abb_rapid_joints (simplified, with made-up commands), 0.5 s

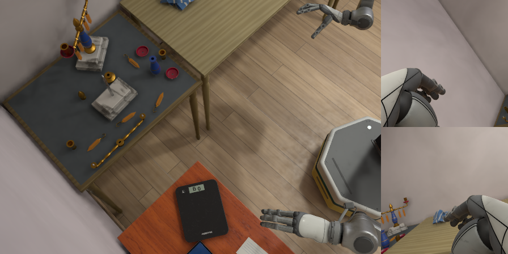R joints -39 84 -47 112 -67 -85 -149, 266 -563 171, 89 0 -46, 20 -91 38, 104, tips 9 -10 133, 25 112 135, 7 113 135, -11 113 131. L joints 49 59 -46 102 27 -21 53, 785 193 447, 58 -41 -71, -63 32 -70, 104, tips 9 10 133, 25 -112 135, 7 -113 135, -11 -113 131. Torso joints 806. Base. Camera 1027 327 1702, -7 -37 -92, -94 34 -7
T_ROB_R: MoveAbsJ [-39.4,84.1,-47.1,112.1,-67.3,-85.1,-149.5], v10, fine, tool0;
T_ROB_R: g_MoveTo 103.7;
T_ROB_R: Set_thumb [8.8,-9.9,133.1];
T_ROB_R: Set_index [24.9,112.2,134.9];
T_ROB_R: Set_middle [6.5,112.7,135.3];
T_ROB_R: Set_ring [-11.4,113.1,131.4];
T_ROB_L: MoveAbsJ [49.5,58.5,-46.0,102.2,27.1,-20.7,52.9], v10, fine, tool0;
T_ROB_L: g_MoveTo 103.7;
T_ROB_L: Set_thumb [8.8,9.9,133.1];
T_ROB_L: Set_index [24.9,-112.5,134.8];
T_ROB_L: Set_middle [6.5,-112.6,135.3];
T_ROB_L: Set_ring [-11.4,-113.2,131.3];
Set_torso [806.3];
Set_base [0.0,0.0,0.0];

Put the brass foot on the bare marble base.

T_ROB_R: MoveAbsJ [-39.5,84.2,-47.0,112.2,-67.3,-85.1,-149.5], v10, fine, tool0;
T_ROB_L: MoveAbsJ [54.8,63.3,-51.3,102.2,51.8,-30.4,81.7], v80, fine, tool0;
T_ROB_L: Set_middle [6.5,-112.5,135.3];
Set_torso [805.5];
